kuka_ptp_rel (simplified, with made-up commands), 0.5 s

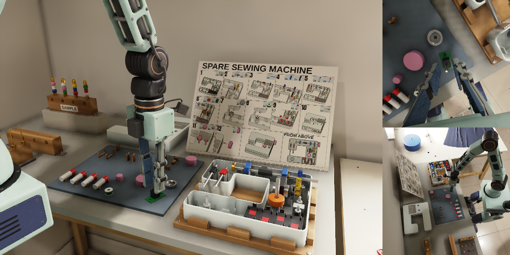R joints 26 25 13 133 -13 23 6, 361 -78 56, -1 1 -100, -13 -99 -1, 28. Torso joints 360. Base. Camera -104 -544 449, 74 56 -37, 60 -80 -2

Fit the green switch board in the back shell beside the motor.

PTP_REL {A1 -1.12, A2 1.90, A3 -1.10, A4 -0.05, A5 -0.86, A6 -1.87, A7 0.92}
GRIP(27.7)
